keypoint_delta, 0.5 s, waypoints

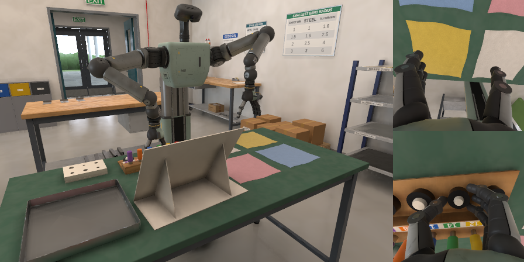R -218 509 1229, 3 100 1, 86 -3 51, 49, tips 0 -32 145, 23 24 147, 0 34 146, -23 23 147. L 312 342 1433, 0 100 0, -86 0 -51, 126, tips 0 76 145, 23 -74 147, 0 -74 147, -23 -74 147. Base. Camera 537, 0 30 95, 100 0 0

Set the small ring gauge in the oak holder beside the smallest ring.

R499501500494500496508499505t500491500i500510499m500499500r500509500 L500500500 B500500500
